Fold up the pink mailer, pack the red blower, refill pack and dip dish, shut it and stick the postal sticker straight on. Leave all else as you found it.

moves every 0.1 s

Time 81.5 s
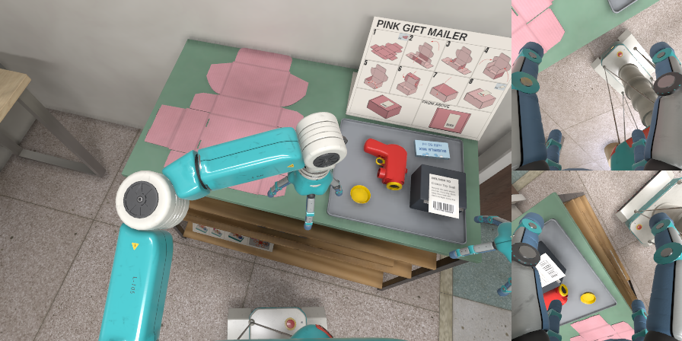C564 R618670286501600499400501500126t500427623i572500623m500572623r428500623e648607221 L525663318500600500600500500126t500573623i573500623m500427623r427500623e457626300

R500499499 L500499499t500502499i498500500m500498499r502500500
Lt500514492i494500501m500486492r506500501
Lt500519488i479500505m500483490r521500505
Li479500505m500483490r521500505
Li479500503m500490493r521500503
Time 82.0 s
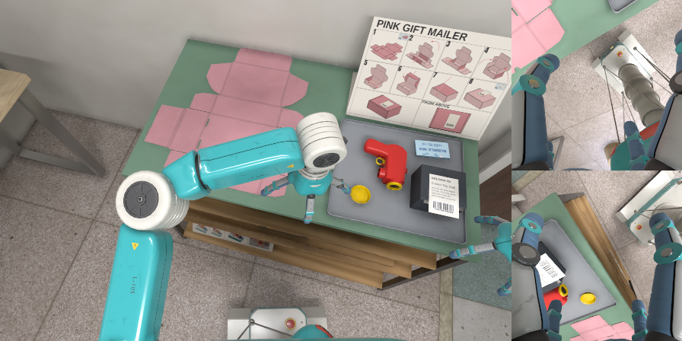C564 R618670286501600499400501500126t500427623i572500623m500572623r428500623e648607221 L525663317500600500600500500126t500591612i555500628m500410613r445500628e457626300

Li479500501r521500501
Li479500499r521500499
Li482500499r519500499
Li484500499r517500499
Li486500499r515500498
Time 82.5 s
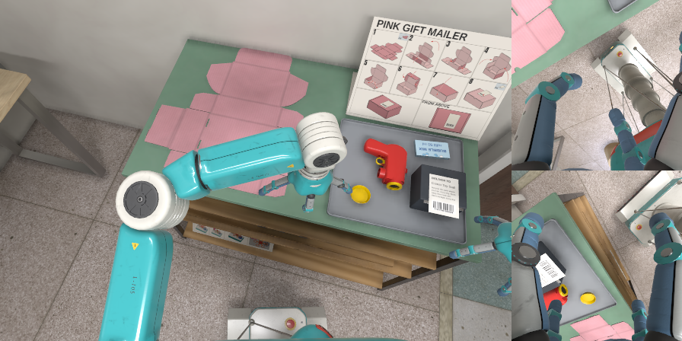C564 R618670286501600499400501500126t500427623i572500623m500572623r428500623e648607221 L525663317500600500600500500126t500592611i528500627m500408611r473500627e457626300

Li486500498r515500497
Li486500497r515500496
Li486500497r514500496
Lr513500496
hold
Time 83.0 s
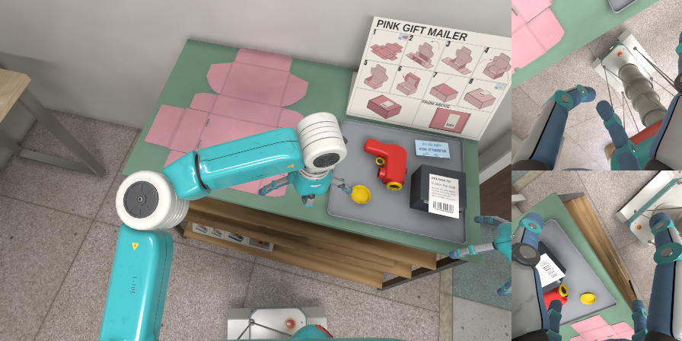C564 R618670286501600499400501500126t500427623i572500623m500572623r428500623e648607221 L525663317500600500600500500126t500592611i510500624m500408611r493500622e457626300

L500498499t500501499
L500497499t500502499
Lt500502499
Lt500502499
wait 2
Rt500492495i498500499m500508496r502500499
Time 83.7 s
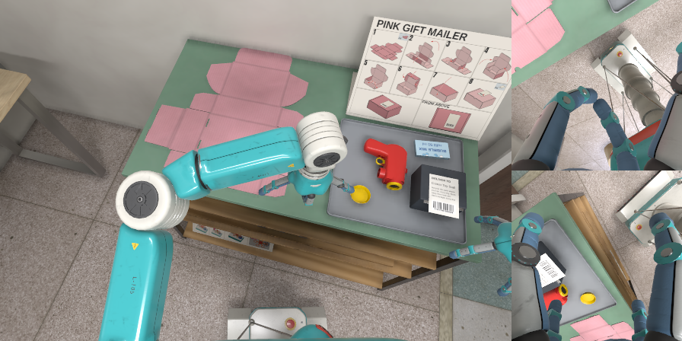C564 R618670286501600499400501500126t500427623i572500623m500572623r428500623e648607221 L525663317500600500600500500126t500595609i508500624m500408611r496500621e457626300

Rt500480488i488500503m500517490r512500503
Ri479500505m500517490r521500505
Ri479500504m500514491r521500504
Ri479500502r521500502
Ri479500500r521500500
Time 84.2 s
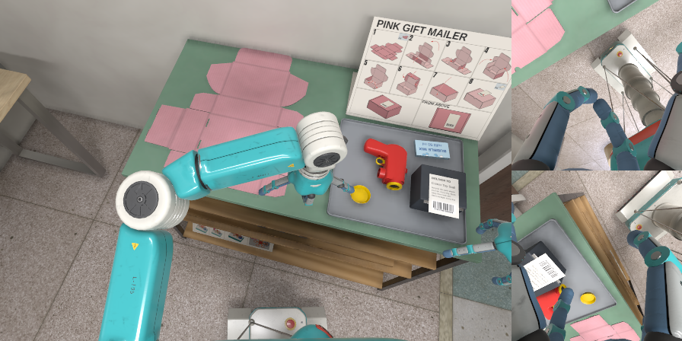C564 R618670286501600499400501500126t500408611i547500628m500592612r453500628e648607221 L525663317500600500600500500126t500595609i508500624m500408611r496500621e457626300

Ri482500500r519500500
Ri484500499r517500499
Ri485500500r516500499
Ri486500499r515500498
Ri486500498r515500497
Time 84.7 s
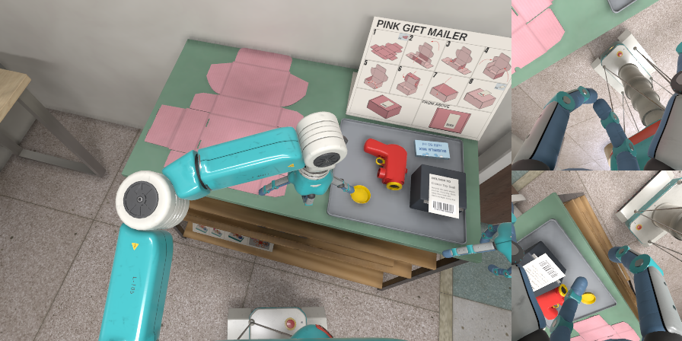C564 R618670286501600499400501500126t500408611i524500627m500592611r478500626e648607221 L525663317500600500600500500126t500595609i508500624m500408611r496500621e457626300

Ri485500497r515500497
Ri487500497r514500496
Ri491500497r512500496
R500498499r508500497
R500497499t500499499
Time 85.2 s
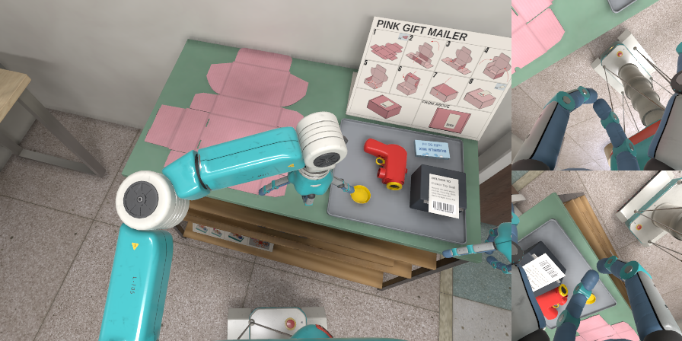C564 R618670286501600499400501500126t500407611i509500623m500592611r495500622e648607221 L525663317500600500600500500126t500595609i508500624m500408611r496500621e457626300

hold
Rt500498499
hold
hold
Rt500501500 B500500502
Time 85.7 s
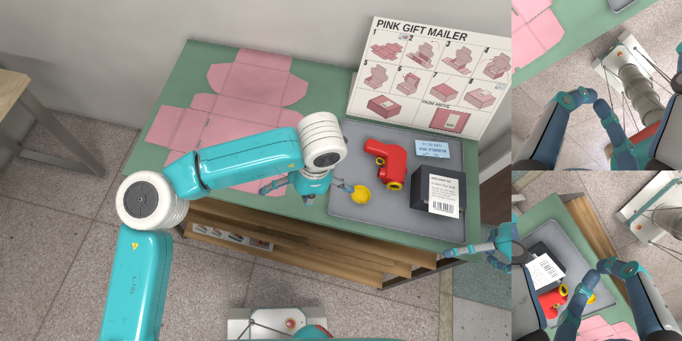C564 R618669286501600499400501500126t500405610i509500623m500592611r496500621e648607220 L525663317500600500600500500126t500595609i508500624m500408611r496500621e457626300

B499500509
B497500520
Rt500499500 B496500532
R499499498 L499498498 B495501541
B493502549
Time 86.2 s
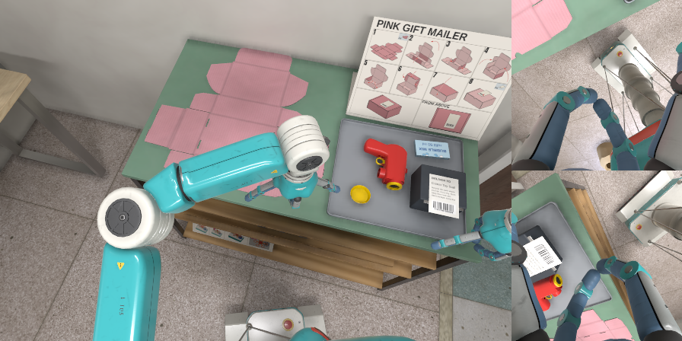C564 R613669292501600500400501492126t500405610i509500623m500592611r496500621e648607229 L518663316500600500600500508126t500595609i508500624m500408611r496500621e451626293

R499499501t500501501 B492503558
L499499499 B491504567
Rt500501500 B491506574
B490508582
R499499501 B490509589
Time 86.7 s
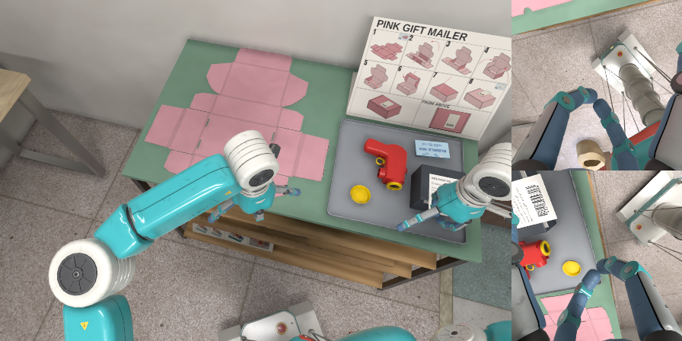C564 R594669308501600500405501468126t500407611i509500623m500592611r496500621e644607253 L496663308500600500595500532126t500595609i508500624m500408611r496500621e438626273

Rt500499499 B490511594
B490513597
L499499500 B491514599
Rt500499500 B491516597
R499499500 B491519590
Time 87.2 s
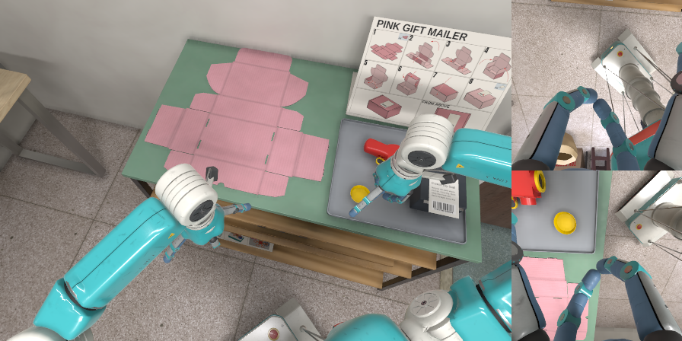C564 R567669322501600500418501443126t500405610i509500623m500592611r496500621e631607283 L473663294500600500582500557126t500595609i508500624m500408611r496500621e427626244

B492521587
Rt500502501 B493523580
B493525569
Rt500501500 B493527559
R502499499t500499499 B494529548
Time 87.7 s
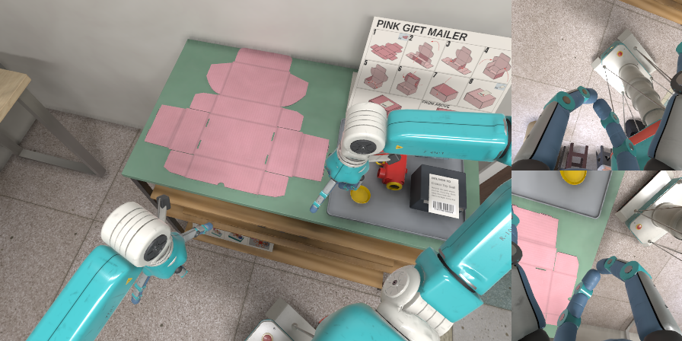C564 R544669328501600500432501426126t500407610i509500623m500592611r496500621e613607305 L458663281500600500568500573126t500595609i508500624m500408611r496500621e424626220

L501499500 B495530538
B496531525
R501499500 B498532512
B504533505
R501498499 B514534500
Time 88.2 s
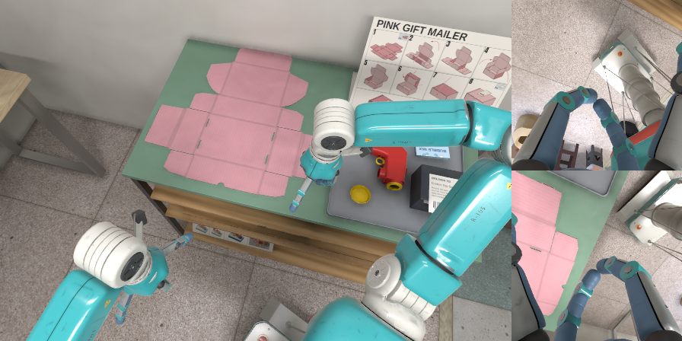C564 R531669330501600500440501420126t500406610i509500623m500592611r496500621e602607315 L450663275500600500560500580126t500595609i508500624m500408611r496500621e423626210

B525533492
L499501503 B534533493
B543532497
B550532500
B557532503
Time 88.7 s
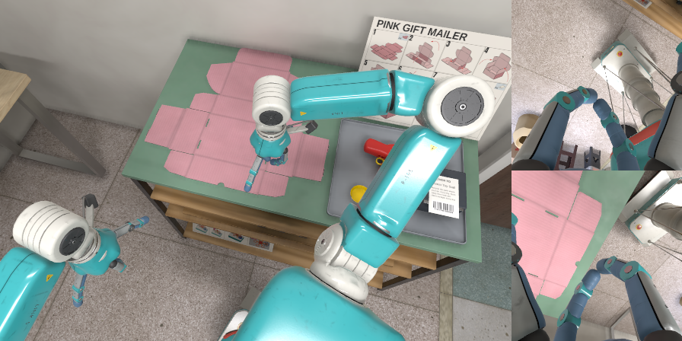C564 R507669343501600500445501417126t500406610i509500623m500592611r496500621e577607332 L429663283500600500556500583126t500595609i508500624m500408611r496500621e405626217

B561531504
L499499500 B563531505
B564531505
B561531503
B557531502
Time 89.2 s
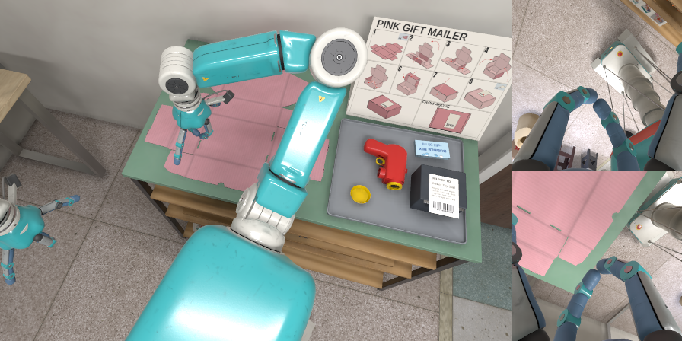C564 R464669361501600500453501412126t500406610i509500623m500592611r496500621e536607357 L392663295500600500547500588126t500595609i508500624m500408611r496500621e375626226

B552531499
B545531496
B537531493
B526531489
B515532485
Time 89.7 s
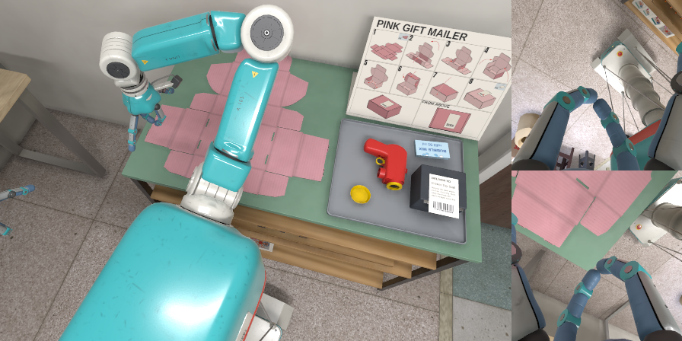C564 R434669372501600500459501409126t500406610i509500623m500592611r496500621e507607372 L367663300501600500542500591126t500595609i508500624m500408611r496500621e355626231

R504498499
L503498500
L504498500
hold
hold
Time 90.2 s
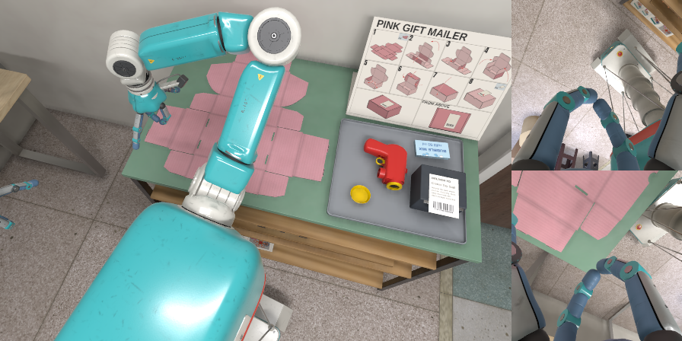C564 R437669373501600500455501410126t500406610i509500623m500592611r496500621e509607371 L367663304500600500545500589126t500595609i508500624m500408611r496500621e352626235

hold
hold
R500499499
hold
hold
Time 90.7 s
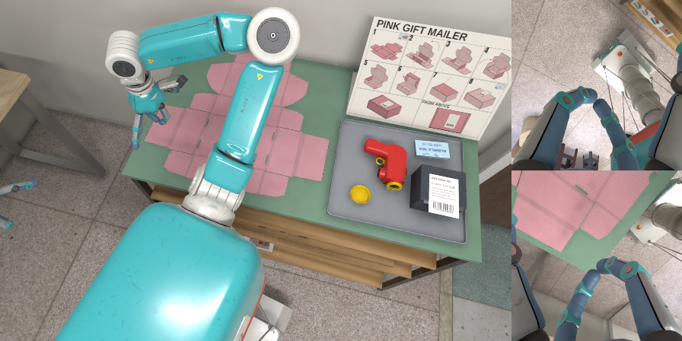C564 R437669373501600500455501410126t500406610i509500623m500592611r496500621e509607371 L367663304500600500545500589126t500595609i508500624m500408611r496500621e352626235

B500500499
B501500496
B498500496
B498500489
B500500477
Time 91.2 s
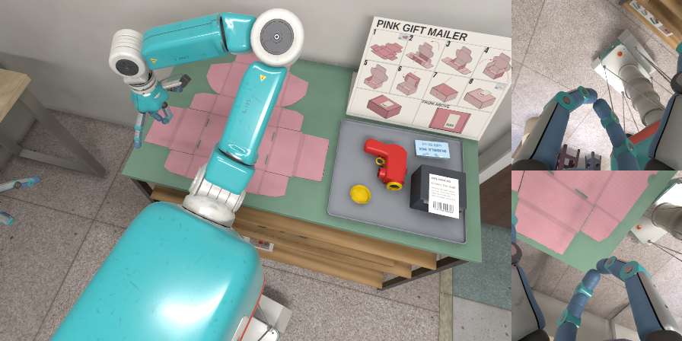C564 R440669373501600500453501412126t500406610i509500623m500592611r496500621e510607370 L368663306500600500547500588126t500595609i508500624m500408611r496500621e351626237

B502499465
R501500501 L500500502 B504499457
B505497452
B506496447
B508494444
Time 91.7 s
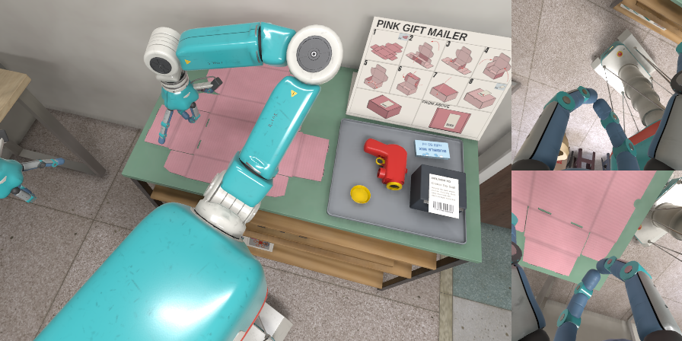C564 R458669374501600500438501421126t500406610i509500623m500592611r496500621e526607360 L376663321500600500562500579126t500595609i508500624m500408611r496500621e347626254

B509493439
B510491437
B510489437
R501499500 L501499500 B510487440
B511484437
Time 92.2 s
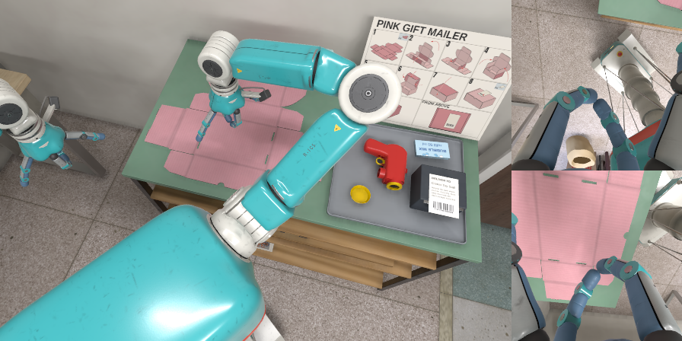C564 R486669370501600500419501441126t500406610i509500623m500592611r496500621e547607338 L392663341500600500581500559126t500595609i508500624m500408611r496500621e347626284

B512482433
B513480436
L500499501 B513478438
B513476437
B513473438
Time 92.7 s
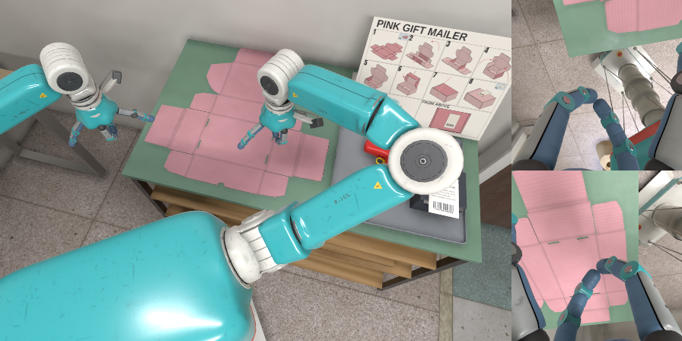C564 R514669357501600500405501469126t500406610i509500623m500592611r496500621e562607307 L416663359500600500595500531126t500595609i508500624m500408611r496500621e355626318

B513471439
B512469439
B512467441
B511464444
R501499501 B510462447
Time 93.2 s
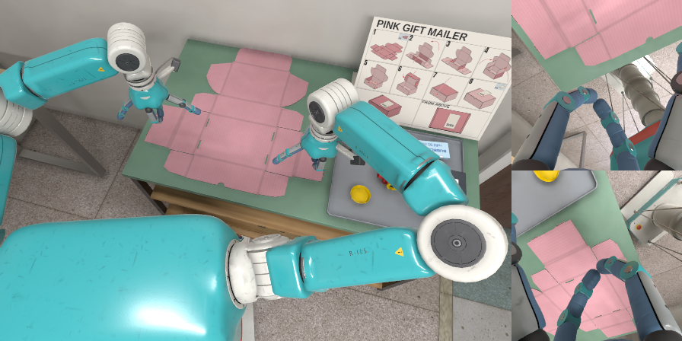C564 R536669339501600499400501499126t500406610i509500623m500592611r496500621e567607277 L443663370500600500600500501126t500595609i508500624m500408611r496500621e372626349

B510460451
B508458456
B507456459
B506454464
B505452471
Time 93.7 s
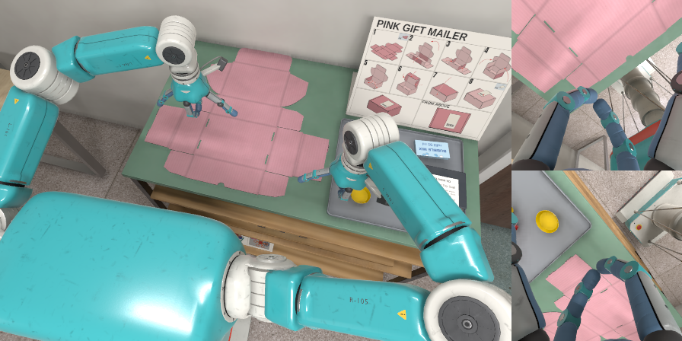C564 R547669323501600499402501520126t500406610i509500623m500592611r496500621e564607253 L463663373500600500598500480126t500595609i508500624m500408611r496500621e392626369

B504450477
R500499500 B503449482
B501447489
B500446497
B500445499
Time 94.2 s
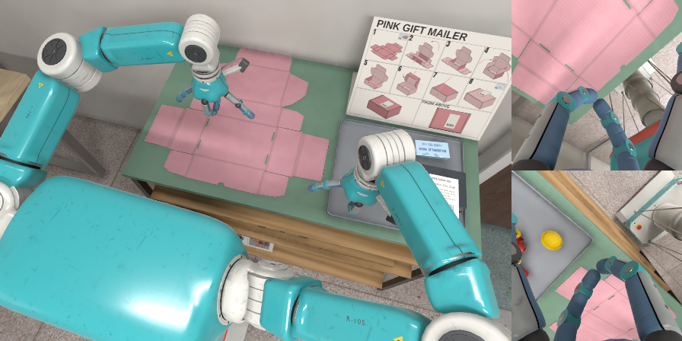C564 R552669315500600499405501530126t500406610i509500623m500592611r496500621e561607244 L473663374500600500595500470126t500595609i508500624m500408611r496500621e403626378

B499445497
hold
hold
hold
hold
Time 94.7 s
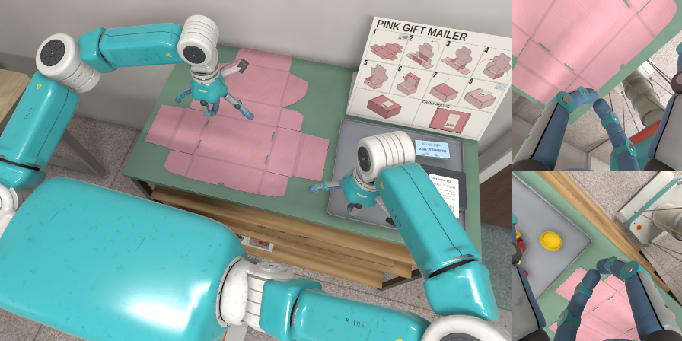C564 R552669313500600499405501531126t500406610i509500623m500592611r496500621e560607243 L474663373500600500595500469126t500595609i508500624m500408611r496500621e402626377

hold
hold
L499498499
hold
hold
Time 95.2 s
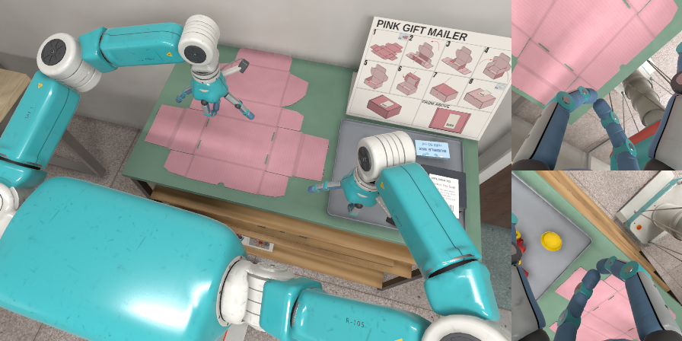C564 R552669314500600499405501530126t500406610i509500623m500592611r496500621e560607243 L473663373500600500595500469126t500595609i508500624m500408611r496500621e403626377

hold
B500500500
Re510512501
Re517521501
R500499501e519524504 L499498501
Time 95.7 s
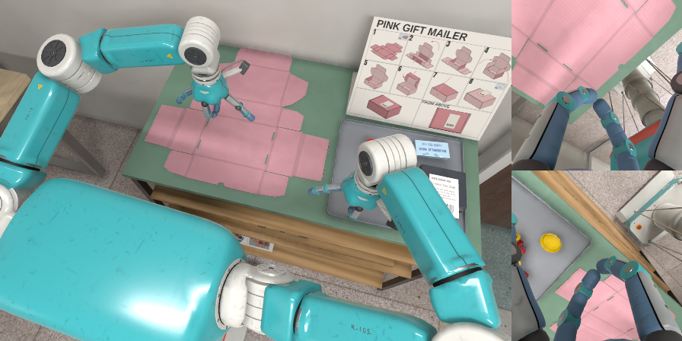C564 R552669313500600499405500531126t500406610i509500623m500592611r496500621e564612242 L474663372500600500595500469126t500595609i508500624m500408611r496500621e403626377

Re519525506 L498499502
R499498500e515521505
Re509514503
R499501503501497500500 L498501501499497499500
R497511525506488502500e522534523 L491513517495486497500
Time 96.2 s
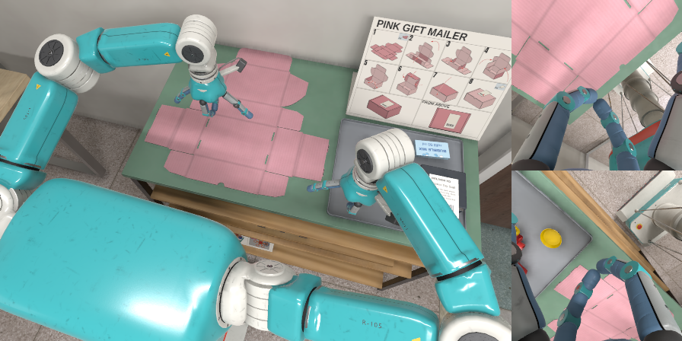C564 R551670317500600501404500526126t500406610i509500623m500592611r496500621e571622246 L472664374501600498597498474126t500595609i508500624m500408611r496500621e402626377

R494520547510479504500e529550543 L482524532490476495500
R492524558511475505500 L478529539488472494500
R490523560512474505500 L476529539489471494500
R491523557513474505500 L476529537489470494500
R493523556513474505500 L477528537489471494500
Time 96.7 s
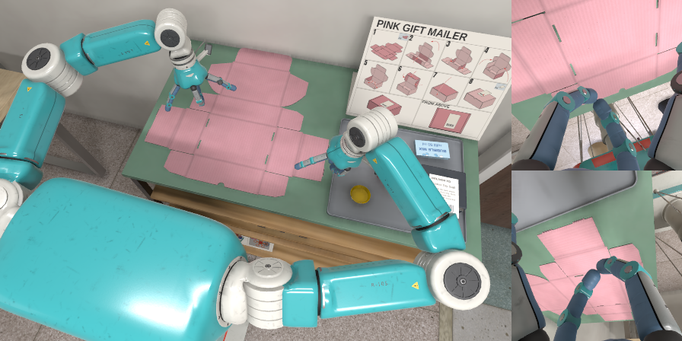C564 R547684348485597519403489478126t500406610i509500623m500592611r496500621e582649272 L460680395518597482595488529126t500595609i508500624m500408611r496500621e383640386

R493524557513475505500 L477528538489471494500
R492525558513474505500 L477529538488471494500
R493524558513474505500 L477529537489471494500
R494523558513475505500 L477528536489471494500
R493524558513475505500 L476528537489471493500
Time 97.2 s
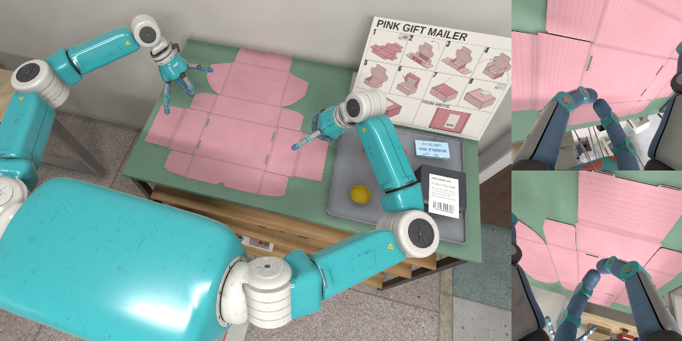C564 R542698381463589527427490433126t500406610i509500623m500592611r496500621e576667296 L448696416541588478563490577126t500595609i508500624m500408611r496500621e367654388

R493523557513475505500 L477528536490472494500
R495521552512477505500 L479526532490474495500
R496519548511480504500 L482523529491476495500
R497514534509486503500 L486516521494483496500
R499506515505494501500 L493506510498492498500
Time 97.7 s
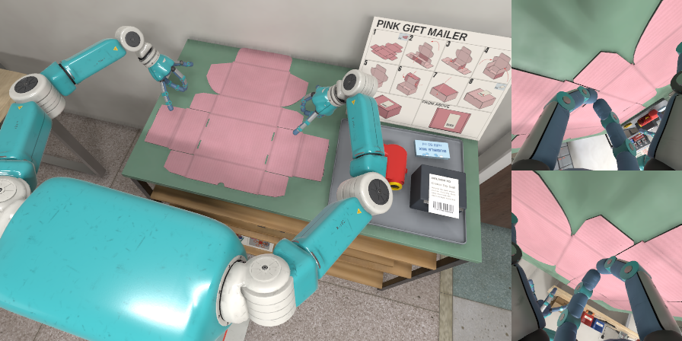C564 R538709405447581525457499410126t500406610i509500623m500592611r496500621e559673319 L439709431557581484526500597126t500595609i508500624m500408611r496500621e359664386

R502500502502499500500
hold
L499499499
R503509498 L504509497
R507528495 L513525493
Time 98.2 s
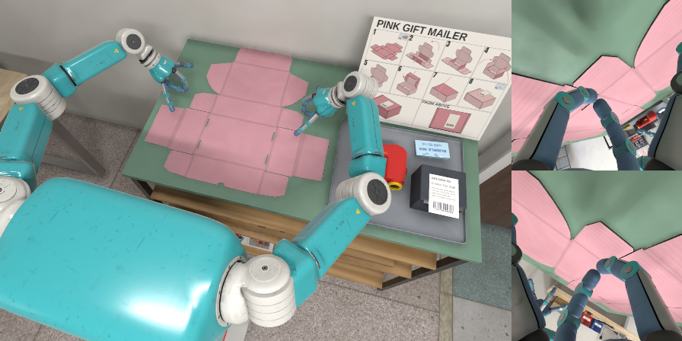C564 R539712404447581526457500410126t500406610i509500623m500592611r496500621e559674320 L440712430557581485526500597126t500595609i508500624m500408611r496500621e359665386

R507537495 L515531492
R503529498 L509525496
R499516499 L503515498
R499506499 L500506498
Li503500501
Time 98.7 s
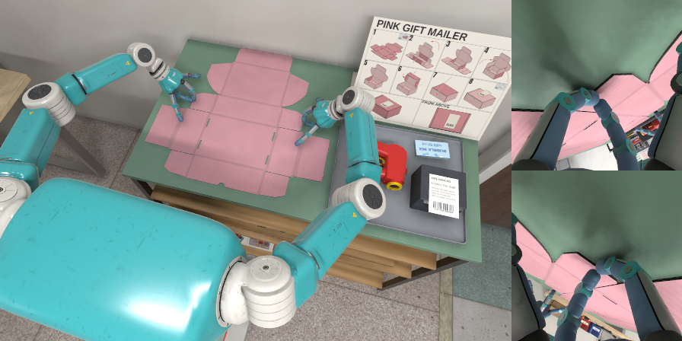C564 R540723403447581526457500410126t500406610i508500623m500592611r496500621e558679318 L444721429557581485526499597126t500595609i506500622m500408611r495500622e363670385

Ri500500501 Li505500501
L500501499i508500502
R496500500i502500502 L503501498i511500503
R490501502 L508502497i513500505
R490501502i504500503 L510502496
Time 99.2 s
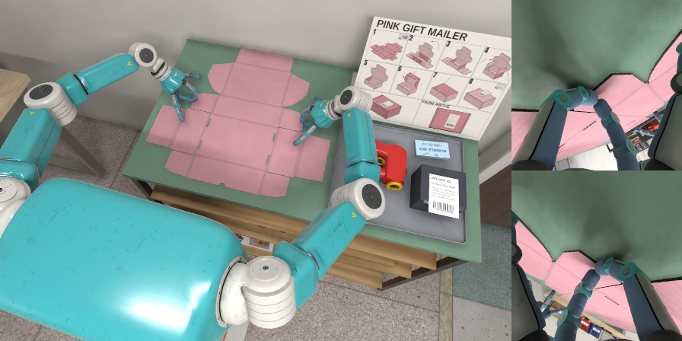C564 R539723404447581526456500410126t500406610i508500623m500592611r495500621e557680319 L446721429557581486525499597126t500595609i508500621m500408611r495500621e364670385

R493500501i506500503 L507501496i507500505
Ri505500502 L503501498i504500504
R494501501i505500501 Li501500503
hold
Ri503500500 Li504500503
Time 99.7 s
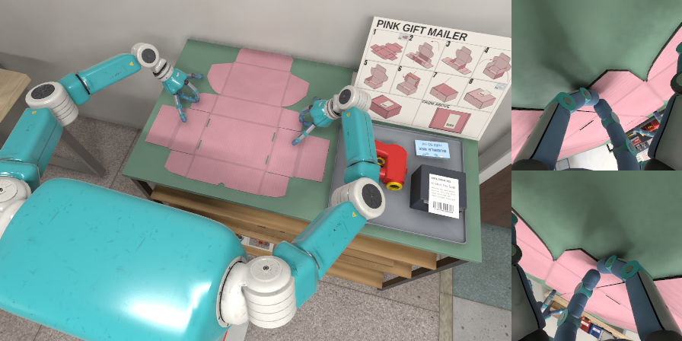C564 R538723404447581526456500410126t500406610i510500623m500592611r496500621e557679319 L447721428557581485526500597126t500595609i506500622m500408611r495500622e365670386

Ri501500501 Li506500504
R496502500i500500501 L501502499i509500504
R494503501i498500501 L503503498i511500504
Ri498500501 Li514500504
R494501501i498500502 L502502498i515500504
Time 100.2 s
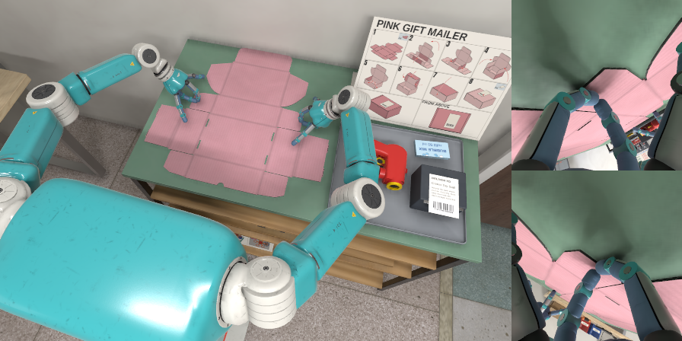C564 R538723404448581526456500410126t500406610i508500623m500592611r496500621e557680319 L448721428557581486526499597126t500595609i506500622m500408611r495500622e365670386

R495500501 L501501499i516500505
Li517500505
Ri501500500 Li515500506
Ri502500499 Li512500505
Ri507500500 Li507500504
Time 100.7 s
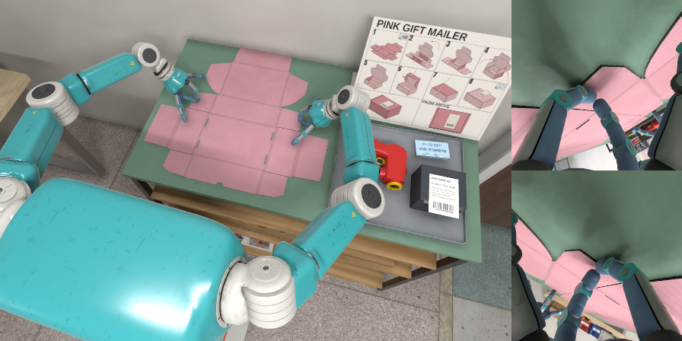C564 R538723404447581526456500410126t500406610i508500624m500592611r496500621e557680319 L448721428557581485526499597126t500595609i510500623m500408611r496500621e366670386

R495501501i508500500 L501504498i504500504
R495502501i507500500 L502505498i502500503
R495502500 L503504498i502500503
R496501500i503500503 L503502498i505500503
Ri497500502 L502500498i508500504
